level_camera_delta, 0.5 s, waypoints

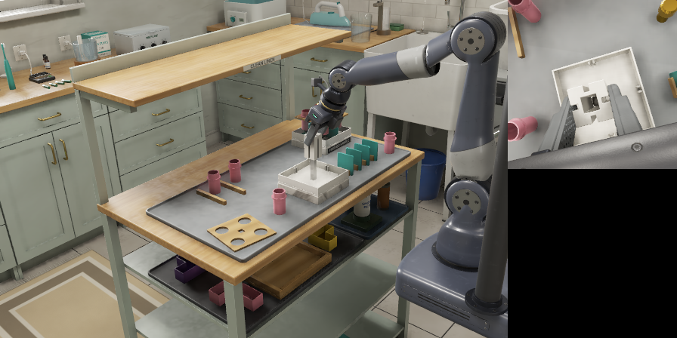R 136 594 1452, -34 88 32, 69 0 73, 36. Base. Camera 761, -2 42 91, 100 5 0

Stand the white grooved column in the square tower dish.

R499538500500501499491 B500500500
